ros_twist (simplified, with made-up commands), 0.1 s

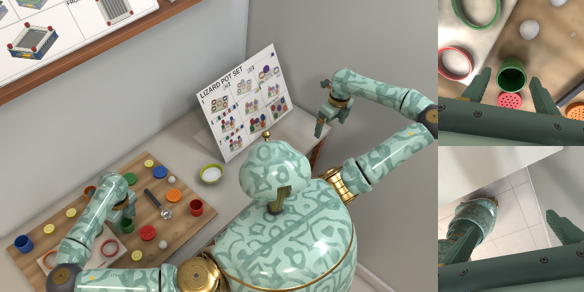R 305 -458 185, -1 1 -100, 0 -100 -1, 110. L 464 284 53, 0 0 -100, 44 -90 0, 64. Base. Camera -231 405 1199, 52 -37 -77, -58 -81 0

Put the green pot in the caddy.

right_twist: {linear: {x: 0.000, y: 0.000, z: 0.000}, angular: {x: 0.00, y: 0.00, z: 0.00}}
right_gripper: {position: 0.110}
left_twist: {linear: {x: -0.001, y: -0.004, z: -0.031}, angular: {x: 0.00, y: 0.00, z: 0.00}}
left_gripper: {position: 0.064}
cmd_vel: {linear: {x: 0.000, y: 0.000}, angular: {z: 0.00}}
